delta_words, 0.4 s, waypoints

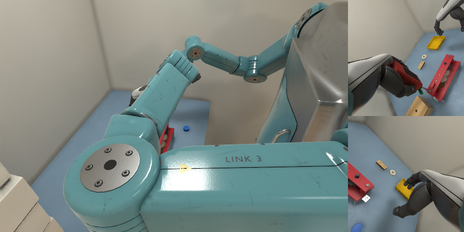R -32 482 743, 0 100 0, -99 0 17, 69, tips 15 4 124, 24 89 125, 6 89 125. L -79 393 469, -4 100 2, 82 4 -57, 36, tips 16 -18 124, 24 -69 125, 6 -69 125. Base. Camera 657, 0 63 77, 100 0 0

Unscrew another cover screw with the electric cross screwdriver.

R right 0 tipaway 0 open 1t500500500i500500500m500500500 L left 1 down 4 close 15t503469491i497519494m499518492
